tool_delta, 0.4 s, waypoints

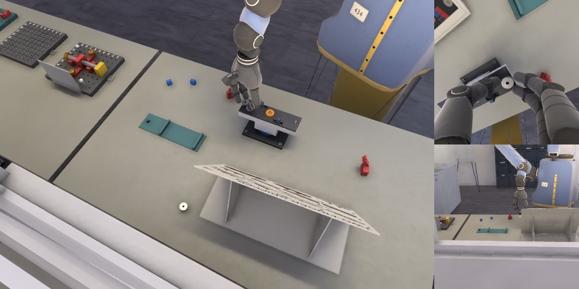R 48 775 640, 0 100 0, -50 0 87, 25, tips 0 -24 177, 15 23 178, -15 23 178. Base. Camera 1746, -5 85 52, 100 6 0

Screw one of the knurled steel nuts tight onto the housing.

R497501500500501411499t500500500i500500500m500500501 B500500500
